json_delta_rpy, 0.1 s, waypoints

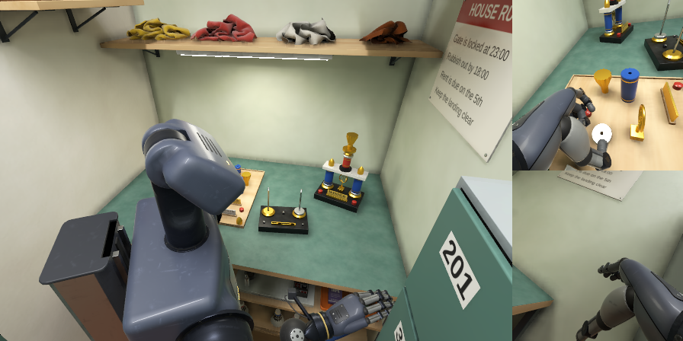R 469 -83 908, 84 -2 -54, 54 -2 84, 96, tips 15 -12 123, 21 106 124, 4 106 125, -13 107 122, -28 104 102. L 219 725 859, 1 -44 -90, -100 -1 0, 33, tips 15 -14 109, 16 -80 110, 6 -44 74, -10 -40 66, -22 -39 59. Base. Camera 78 -361 1602, 24 80 -55, 96 -29 -1

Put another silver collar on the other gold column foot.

{"right": {"position": {"x": -0.1, "y": -0.1, "z": 0.1}, "rotation": {"roll": 0.2, "pitch": 0.3, "yaw": 0.1}, "thumb": {"thumb_x": 0.0, "thumb_y": 0.1, "thumb_z": 0.0}, "index": {"index_x": 0.0, "index_y": -0.1, "index_z": 0.0}, "middle": {"middle_x": 0.0, "middle_y": -0.1, "middle_z": 0.0}, "ring": {"ring_x": 0.0, "ring_y": -0.1, "ring_z": 0.0}, "little": {"little_x": 0.0, "little_y": -0.1, "little_z": 0.0}}, "left": {"position": {"x": 0.2, "y": 0.3, "z": -2.2}, "rotation": {"roll": 0.2, "pitch": 0.1, "yaw": 0.1}, "thumb": {"thumb_x": 0.0, "thumb_y": 0.5, "thumb_z": 0.0}, "index": {"index_x": -0.4, "index_y": -0.1, "index_z": 0.6}, "middle": {"middle_x": 0.0, "middle_y": -0.1, "middle_z": -0.4}, "ring": {"ring_x": 0.0, "ring_y": 0.0, "ring_z": -0.7}, "little": {"little_x": 0.4, "little_y": 0.2, "little_z": 0.0}}}
